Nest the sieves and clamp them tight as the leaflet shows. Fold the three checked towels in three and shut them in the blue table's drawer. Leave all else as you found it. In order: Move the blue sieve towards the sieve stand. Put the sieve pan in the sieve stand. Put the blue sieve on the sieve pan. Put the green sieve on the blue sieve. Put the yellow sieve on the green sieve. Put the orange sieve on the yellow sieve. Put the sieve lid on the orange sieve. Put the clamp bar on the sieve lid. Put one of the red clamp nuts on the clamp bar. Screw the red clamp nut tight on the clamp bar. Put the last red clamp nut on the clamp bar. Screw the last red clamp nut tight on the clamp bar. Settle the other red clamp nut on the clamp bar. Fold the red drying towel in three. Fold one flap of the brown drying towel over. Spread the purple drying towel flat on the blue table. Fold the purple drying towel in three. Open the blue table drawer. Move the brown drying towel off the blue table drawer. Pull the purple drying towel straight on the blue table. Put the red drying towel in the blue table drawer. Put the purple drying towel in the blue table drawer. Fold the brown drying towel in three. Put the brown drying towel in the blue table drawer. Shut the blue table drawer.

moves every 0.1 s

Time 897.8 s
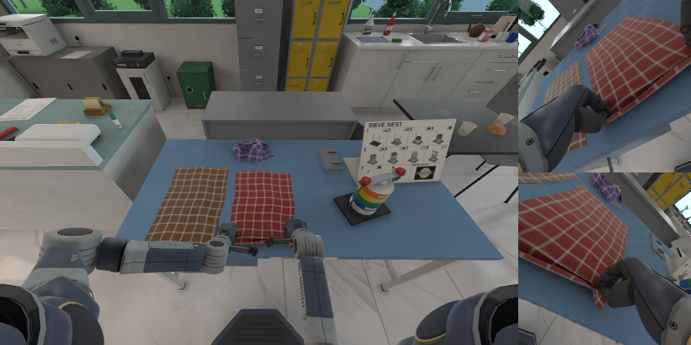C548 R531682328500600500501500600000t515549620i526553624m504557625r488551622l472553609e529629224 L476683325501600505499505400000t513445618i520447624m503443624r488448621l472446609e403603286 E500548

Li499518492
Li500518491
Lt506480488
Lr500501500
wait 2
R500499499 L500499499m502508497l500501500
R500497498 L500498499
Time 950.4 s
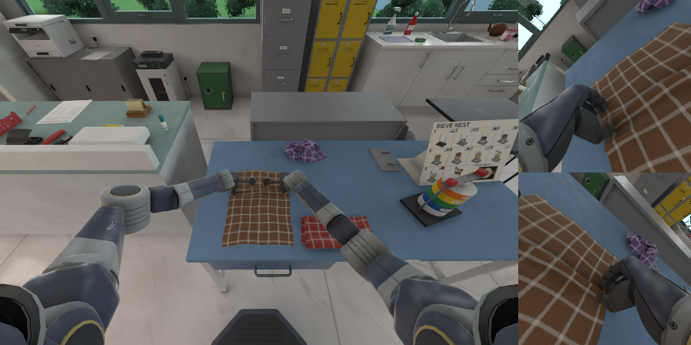C548 R530682387500600502500498600013t516535623i521562625m504564625r487559621l472561609e566619290 L473682387500600502500502400033t515477624i521428625m504428625r487428622l472427610e426594307 E500548

Rt499496501 Lt500507501
Lt500499500i500501500m500501500r500505500l500505500
Rr500502500l500502500 Lt501487498i500505499m500503499
Rt500496501r500504500l500504500 Lt502477494i500510498m500505498
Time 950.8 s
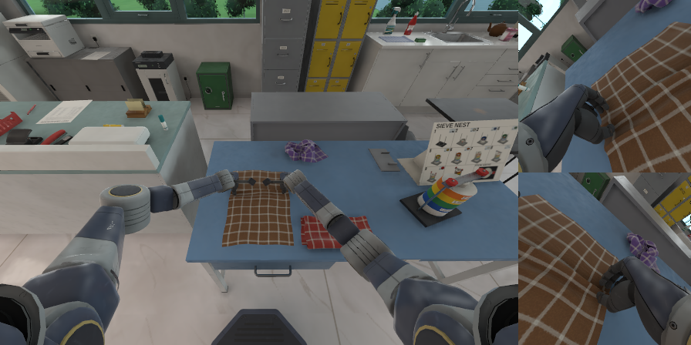C548 R530682387500600502500498600013t515535623i521562625m504564625r487560621l472562609e566619290 L473682387500600502500502400025t515471623i521432625m504430625r487433622l472431610e426594307 E500548

Rt500495501m500499500r500505500l500505500 Lt500499500i500500501m500501500l500501500
Rt500499500m500501500r500499500l500499500 Lt501494499i500504500m500503500r500503500l500503500
Rt500505499i500497499m500499500 Lt502486495i500510498m500507499r500504500
Rt501512496i500494498m500497499 Lt502481493l500503500
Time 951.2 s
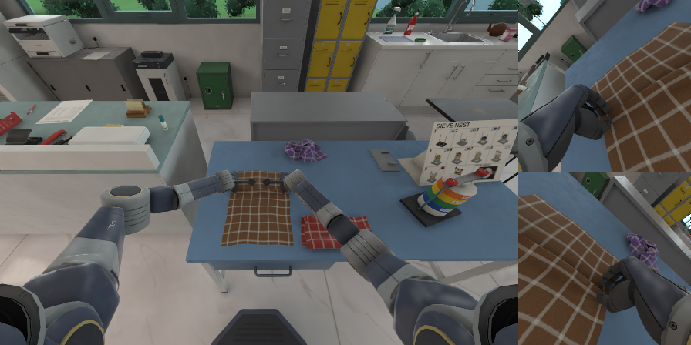C548 R530682387500600502500498600013t515535623i521562625m504564625r487561621l472563609e566619290 L473683387500600502500502400009t516460621i521439624m504435624r487436622l472434610e427594307 E500548

Rt502516495i500492498m500496499 Lt500491497i500506498m500505499r500504500l500504499
Rt502514495i499493498m500496499r500499500l500499500 Lt499501502i500502500m500502501r500504500l500504500
Rt502515494i499492497m500495499 Lt499504503i500501500l500503500
Rt502516493i499489496m500495499r500498500l500498500 Lt500503502i499502500r500503500l500503500
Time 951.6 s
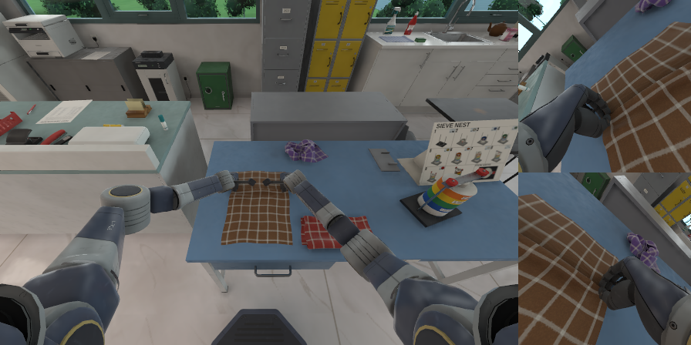C548 R530683387500600502500498600000t516544621i520559624m504559624r487559621l472561609e566619290 L473683387500600502500502400000t516456621i521441624m504440624r487441622l472438609e426594307 E500548

Lt500500501i500503500m500502500r500503500l501503500
Rt502518491i500487495m500495498r500498500l500498500 Lt500499500l501503500
Rt502519491i500486495r500498500l500498500 Lt501492497i500507498m500504499r500502500
Rt503521489i500484494m501494498 Lt501489495i499508497m500505499r500502500l500502500
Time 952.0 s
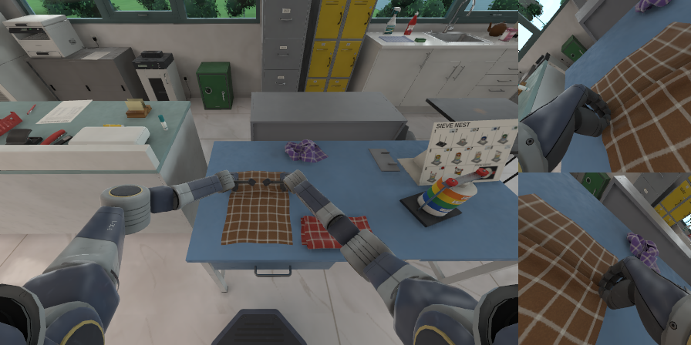C548 R530683387500600502500498600000t516545621i521559624m504558623r487557621l472558609e566619290 L473683387500600502500502400000t516454620i521445624m504443623r487444622l473442609e427594307 E500548

Rt503525486i499482493m501494497 Lt502483492i499511496m500506498l500502500
Rt503526486m500493498r500499500l501499500 Lt503481490i499513495m500506498r500502500
Rt503527485i498481493 Lt504478488i499516494m500506498l500502500
R501502499i498481492m500492497r500498500l500498500 Lt505479488i499517493m500506498r500502500
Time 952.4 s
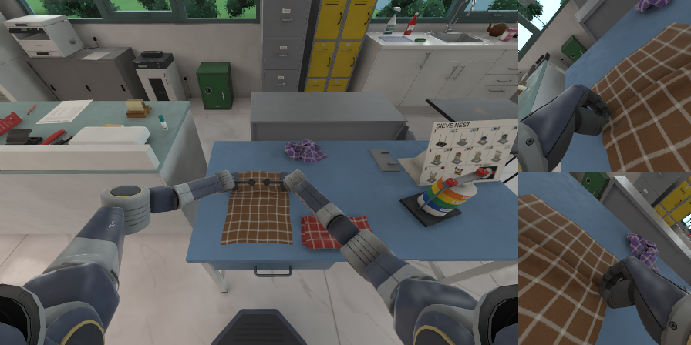C548 R530682387500600502500498600000t516546621i521558625m504557624r487555621l473557609e566619290 L473683387500600502500502400000t515450619i521444624m504447623r487446622l473444609e427594307 E500548

Rt504528484i498480492m501492497r500498500 Lt505479487i499518492m501506497r500502500l500502500
Ri500479491r500498500l500498500 Lt505478487i499518492m501507497r500502500l500502500
Rm501492497 Lt501508505i501502501m500501502r500506500l500506500
Rr500499500
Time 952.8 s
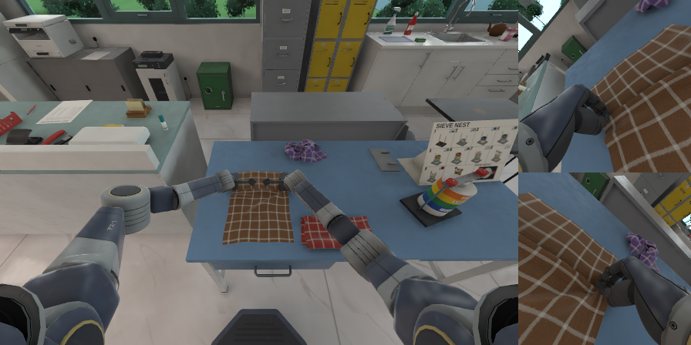C548 R530683387500600502500498600000t517550620i528551623m504558624r487553622l472555609e566619290 L473682387500600503500503400000t514453622i519444626m504447625r487450622l472448610e426594307 E500548

Rt503525485i493485493m500490496r500498500l500498500 Lt501505504i503504500m500502501
Ri492488495 Lt500501502i501506499m500504500
Lt500499501i500506499m500505500
Ri494486493 Lt500498501i500507499m500505500
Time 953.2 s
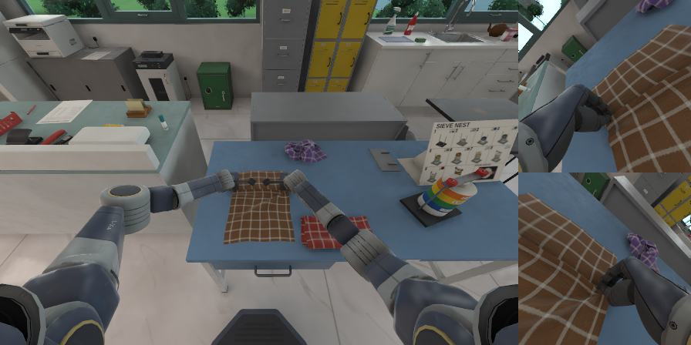C548 R530682387500600502500498600000t514552619i521554625m503558625r487551622l472553609e566619290 L473682387500600503500503400000t515455624i522446626m504450626r487453622l472451609e427594307 E500548

Ri497483492 Li499508498
Ri500482491m502488495 Lt501489495i498510496m501505497
Lt503472487i497520492m501510495
Ri497485492 Lt506460477i497526487m501513493
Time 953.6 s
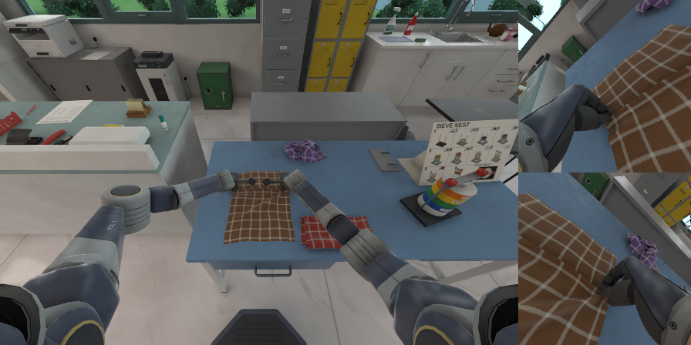C548 R530682387500600502500498600000t512553619i519552624m503559625r487551621l472553609e566619290 L473682387500600503500503400000t514452624i522447627m504453625r487453622l472451609e427594307 E500548

hold
Lt506464479
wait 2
R501501498 L500501498
R501500498 L500499498
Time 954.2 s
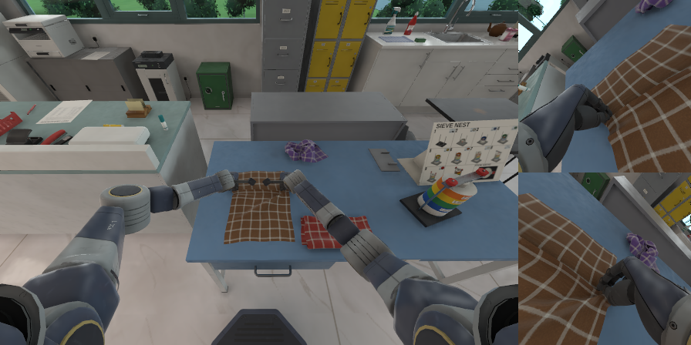C548 R530682387500600502500498600000t513553619i523549623m504559626r487551622l472553609e566619290 L473682387500600503500503400000t515450623i522447626m505453625r487453622l472451609e426594307 E500548

R501497498 L500496498
R500493497 L500493497
R500490497t506520487i497488494 L500490496499500500500
R500488497499500500500 L500488496
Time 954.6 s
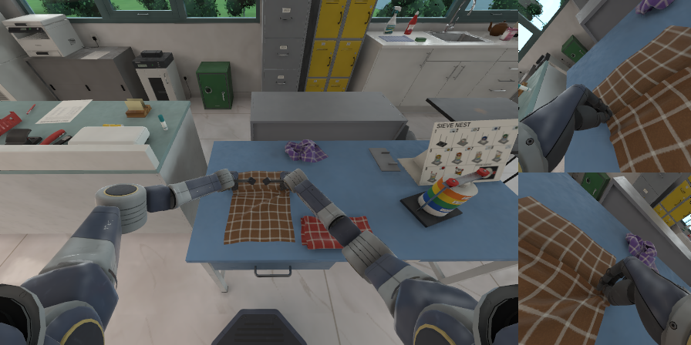C548 R530680386500600502500498600000t514555618i523549623m504557625r487551622l472553609e567619288 L472680386500600502500502400000t515450623i522447626m505453625r487453622l472451609e424593306 E500548

R500488497t501488506i498504503m500497500r500497500l500496500 L501488497
R499488498t501490506i499502502m500495500r500495500 L501489497
R500490498i499499501m500495500r500496500 L501490497499500500500
R500491498t503496503i499496499m500493499 L501492497
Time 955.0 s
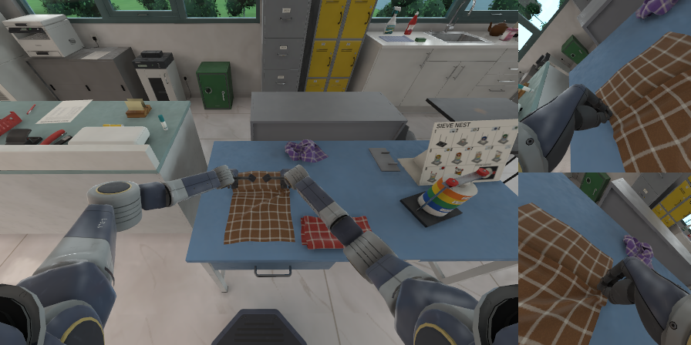C548 R530676385500600501500499600000t512551621i522551625m504556627r487548622l472550610e568619289 L473676385500600501500501400000t515450623i522447626m505453625r487453622l472451609e422591307 E500548

R500493498499500500500m500492499 L501494498t500504501i499504499m499499500r500498500
Rt503494502i499499500m501496498r500504500l500503500 L500496498t500508500i500502499m499496500r500496500l500496500
Ri500499500 Lt499507500i500502500
Rt503494501i501500500m501497498l500503500 Lm499497501l500497500
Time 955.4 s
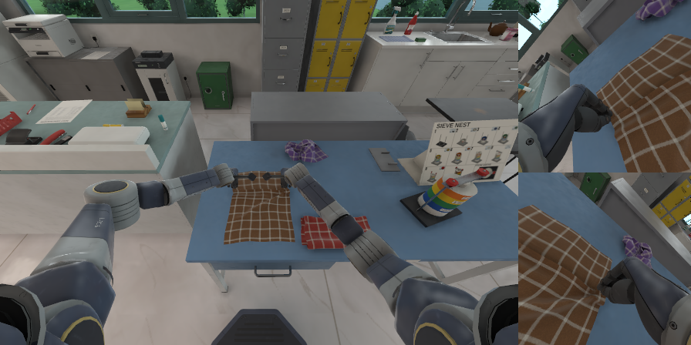C548 R530674385500600500500500600000t512550622i521551626m504554627r487550621l472552609e568619289 L473674385500600500500500400000t515455623i522448626m504452625r487449622l472448609e421590307 E500548

Rt502496501i501499500m500496498 Lt499499499i500502499m499498501
Rt502496500 Li500503499
Lt500497499m500501500
hold
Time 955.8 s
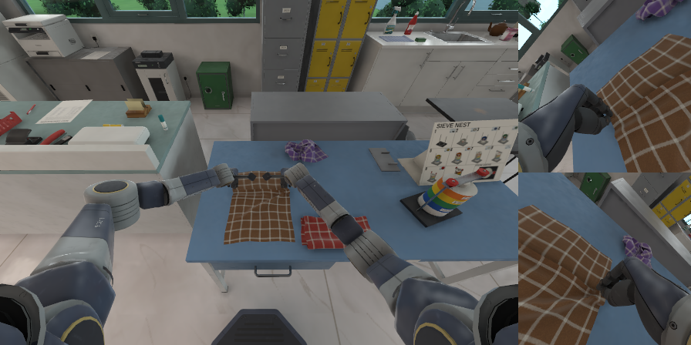C548 R530674385500600500500500600000t512548621i522550626m503553627r487551622l472553609e568619289 L473674385500600500500500400000t514456623i523448626m503450626r487449622l472447609e421590307 E500548

Rt501498501
Rt501498501 Li499502499m501501499
hold
Ri501501500m500498499
hold
Rt501497500
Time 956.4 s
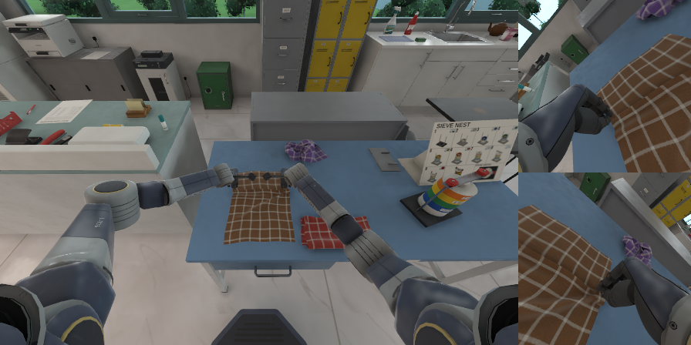C548 R530674385500600500500500600000t512548621i523548625m503553627r487551622l472553609e568619289 L473674385500600500500500400000t514456623i522448626m504450625r487449622l472447609e421590307 E500548

hold
Ri501503501
Rt500498501
Ri502504501
Rt500495502i502506502m500501500r500502500l500502500 L501499499t500501500i501500500m500499500r500498500l500498500
R501500500t500489502i501510502m499506500r500506500l500506500 L501500499t500507500i501495500m500495500r500495500l500495500
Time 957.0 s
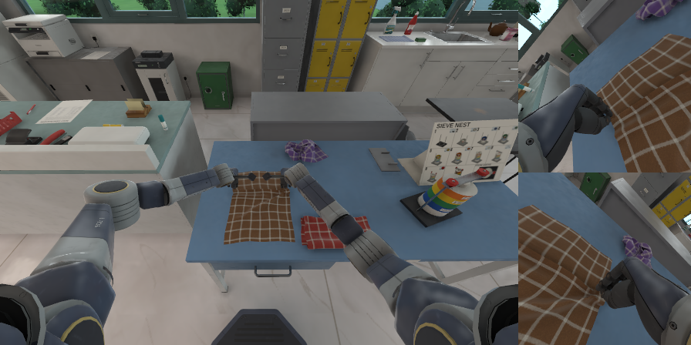C548 R530674385500600500500500600000t512546621i524549625m503553626r487551622l472553609e568619289 L473674385500600500500500400000t514456623i523448626m504449626r487448622l472446609e422590307 E500548

Rt500485502i501513502m499508500r500508500l501506500 Lt500511501i500491501m499491501r500492500l500495500
R500500500501500500500t500490501i500508501m500505500l500506500 L501500499501500500500t500508501i499494500m500494500r500495500l500495500
R500500500t501493501i499508500m501505500r500506500l500507500 L501500499t501507501i499494500m500493500r500494500l500493500
R501500500t501496501i500509500m501504499r500505500 Lt501505500i499496499r500495500l500493500
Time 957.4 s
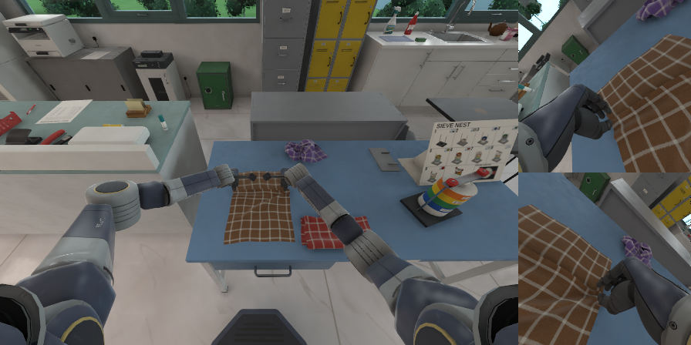C548 R530674385500600501500499600010t512533623i524556627m503560626r487559622l473560609e568619289 L473674385500600501500501400009t514465624i522441626m503442626r487442622l472441609e422591307 E500548

R501500500t502496501i499508499m501505500r500505500l500505500 L501500499t501505500i499495500m500494500r500494500l500494500
R500500500t501497501i499505499m500504500r500504500l500504500 Lt501504501i499496500m501496500r500495500l500496500
R500500500501500500500t501496500i499504499m500504500r500504500l500505500 L501500499t500504501i499496500m501495500r500496500l500496500
R501500500t501496500i499504499m500504499r500505500l500505500 L501501499501500500500t500505500i500496500m500495500r500495500l500495500
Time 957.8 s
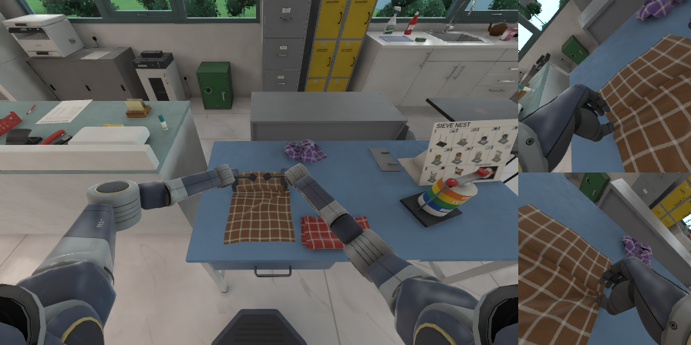C548 R530675386500600501500499600023t514528624i522566626m503566626r487566622l472568609e568618289 L474675385500600501500501400023t515472625i521435626m504435626r487434622l472432609e422591307 E500548

R501500500t501496500i499504499m500504499r500505500l500504500 Li500496500l500495500
R501500500t501496501i499504500m501504500r500505500l500504500 L501500499t500503500i500497500m500497500r500497500
R500500500501500500500t501496500i499503500m501504500l500504500 L501500499t500504500i500496500m500496500r500496500l500496500
R501500500t500495500i500505500m500505500r500505500l500505500 L502500499t500505500i500496500m500496500r500496500l500496500
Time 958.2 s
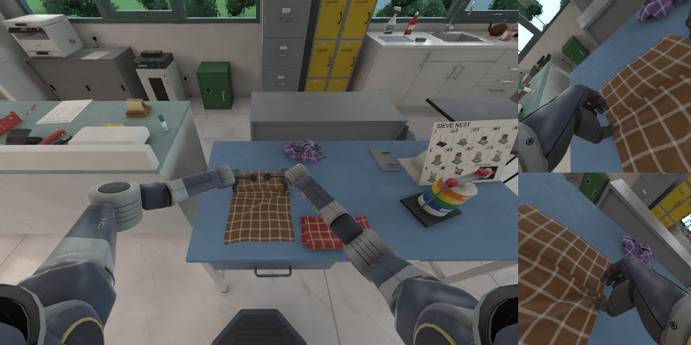C548 R530675386500600502500498600033t515523624i521571626m504571625r487572622l472573609e568618289 L474675385500600502500502400032t515476625i521430626m504429626r487429622l472427609e423591307 E500548

R501500500t500496500 Lt500505500i500496500m500496500r500496500l500496500
R501500500t500495500i500504500m500504500r500504500l500504500 L501500499t500504500i500496500m500497500r500496500l500497500
R500500500i500503500m500503500r500503500l500503500 L500501499501500500500t500504500i500496500m500496500r501496500l500496500
R500500500t500495500i500505500m500505500r500504500l500505500 L501501499t500504500i500496500m500496500r501496500l500496500
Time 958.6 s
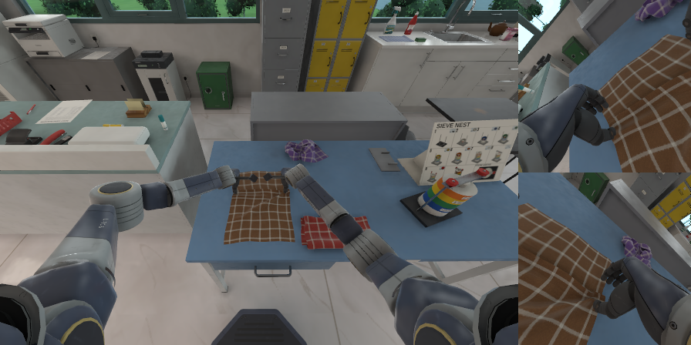C548 R531675387500600502500498600043t515518624i521575626m504576625r487576622l472578610e568618289 L474675385500600502500502400041t515481624i521425626m504425626r487424622l472423609e423592307 E500548

R500500500501500500500r500504500 Lt500504500i500496500m500496500r500496500l500496500
R501500500t500496500i500504500m500504500r500504500l500504500 L501500499t500504500i500496500m500496500r500496500l500496500
R501501500 L500501499t501504500i500496500m500496500r500497500l500496500
R501503500t500497500i500502500m500502500r500502500l500502500 L500502499r500497500
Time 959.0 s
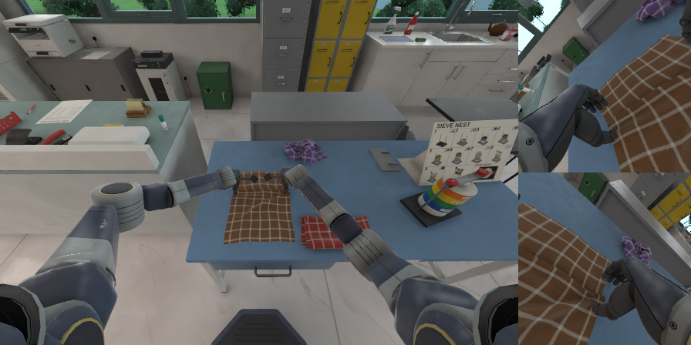C548 R531676388500600503500497600053t515513624i521581626m504581625r487581622l472584610e568618290 L475676385500600503500503400052t515487624i521419626m504419626r488419622l472416610e424592307 E500548

R500505500 L500504499t500502500
R500506499 L500506499t500501500
R500505499 L500506499
R500505498 L501505499
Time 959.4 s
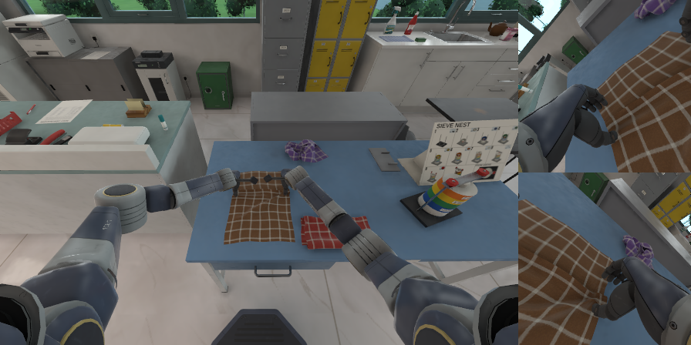C548 R531679388500600503500497600056t515511624i521582626m504582625r487582622l472585610e567618290 L475679385500600503500503400055t515488625i521418626m504418626r488417622l472415610e425593306 E500548

R500504499 L501504499
R500502499
hold
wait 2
R500501498t500501500 L499501498501500500500
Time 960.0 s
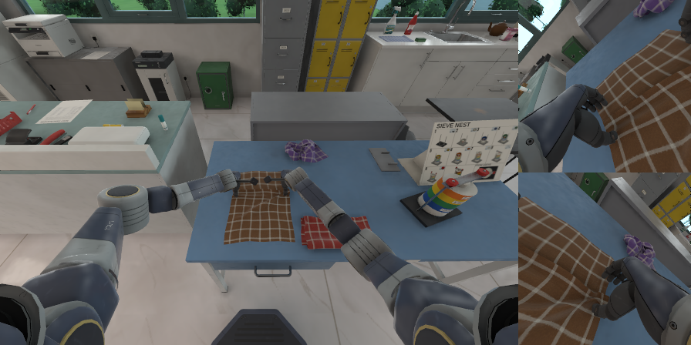C548 R531680388500600503500497600056t515511624i521582625m504582625r487582622l472585610e566618290 L475680385500600503500503400055t515488625i521418626m504418626r488417622l472415610e426594306 E500548

R500503498501500501500 L499503498
R500504498 L500504498r500501500
R500503499 L500503499
R500503499 L500503499
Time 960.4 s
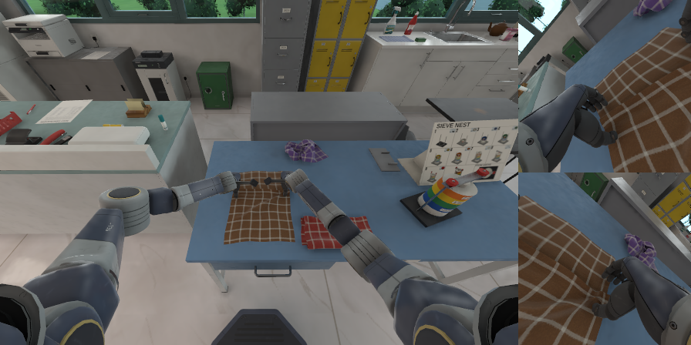C548 R531682388499600504500496600055t515512624i521582625m504582625r487582622l472585610e566619289 L475682385500600504500504400055t515488625i521418626m504418626r488418622l472415610e426595306 E500548

R500502499 L500503499
R500503499 L500503498
R501504499 L500504498t500499500
R501505499t501500500
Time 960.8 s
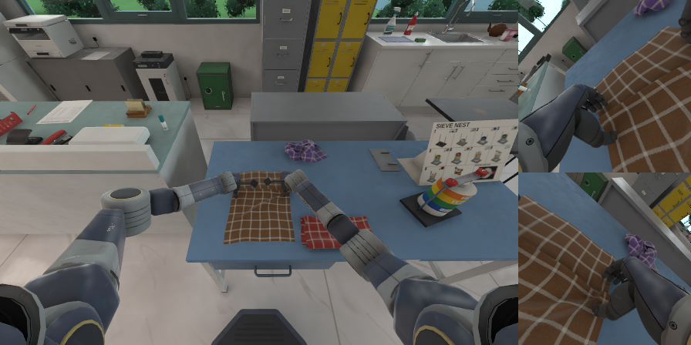C548 R531682388499600504500496600055t514512624i521582625m504582625r487582622l472585610e566619290 L475682386500600504500504400055t515488624i521418626m504418626r488418622l472415610e427596306 E500548

L500504499
hold
Rt501503501i500498500m500497500r500498500l501497500 Lm500501500r500503500l501503500
Rt501510500i500495500m500498500r500494500l501494500 Lt501494500i500503500m500502500r500506500l501507500
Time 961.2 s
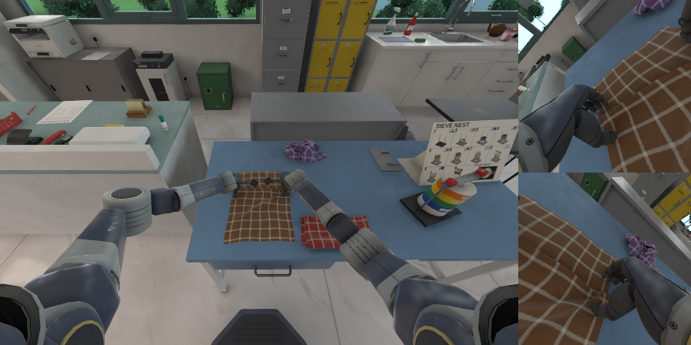C548 R531682389499600503500497600054t515511624i521581626m504581625r487581622l473583610e566618291 L475682386500600503500503400055t514488624i521418626m504418626r488420622l472417610e427596307 E500548

Rt501520498i500491499m500496499 Lt501498500r500501500l500502500
Rt502526495i499488498m500494498r500495500l500496500 Lt501492499i500504499m500502499r500503500l500503500
Rt502520496i499490498m500493499r500495500l500495500 Lt501497500m500504499r500501500l500501500
Rt501506499i500494499m500494500r500493500l500493500 Lt501494500i500503500m500502500r500505500l500505500
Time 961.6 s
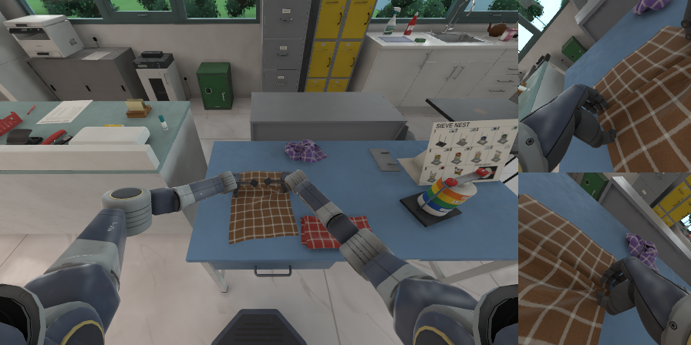C548 R531683389499600504500496600022t516535621i520569624m504575624r487575622l473577610e566618291 L475682386500600503500503400048t514485624i521423625m504421625r488423622l473421610e427596307 E500548

Rt499498502i500498501m500496501l500494500 Lt501485499i500507500m500504500r500504500
Rt499494502i500501501m500499501r500498500l500498500 L499504498502500500500t503473495i499513498m500507499r500504500l500503500
Rt499491502i500503501m500500501r500501500l500501500 Lt503470492i499515497m500509498r500504500l500504500
R500502498500500500500t499488503i501504501r500502500l500503500 L500503499t503473491i500516496m500512498r500507500l500506500
